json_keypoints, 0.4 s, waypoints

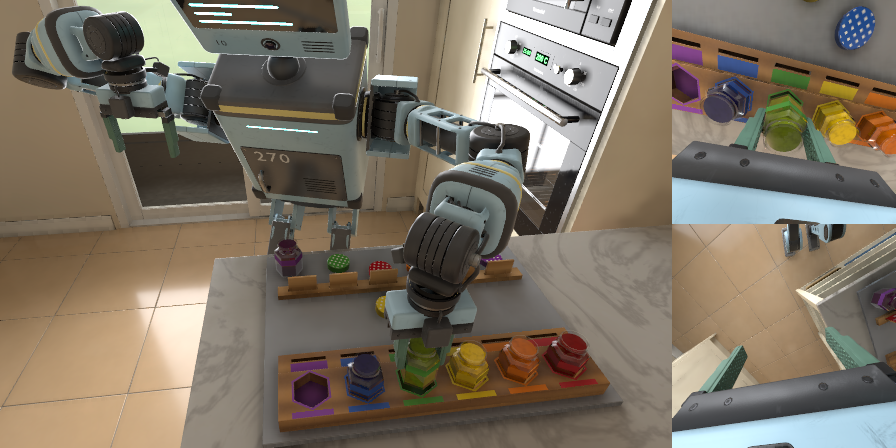R 360 -222 255, 0 0 -100, 0 100 0, 110. L 631 347 93, 0 0 -100, -31 95 0, 50. Base. Camera 1033 298 608, -80 -16 -58, -19 98 0
{"right": {"points": [360.0, -222.5, 374.7, 360.0, -287.5, 254.7, 360.0, -157.5, 254.7]}, "left": {"points": [630.8, 347.5, 213.2, 620.3, 380.4, 93.1, 641.9, 314.3, 93.2]}, "base": [0.0, 0.0, 0.000]}

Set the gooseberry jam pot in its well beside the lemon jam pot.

{"right": {"points": [359.9, -222.7, 374.7, 359.8, -287.6, 254.7, 359.9, -157.6, 254.8]}, "left": {"points": [630.2, 348.3, 211.2, 620.6, 378.4, 91.2, 640.4, 318.0, 91.2]}, "base": [-0.1, 0.1, 0.000]}
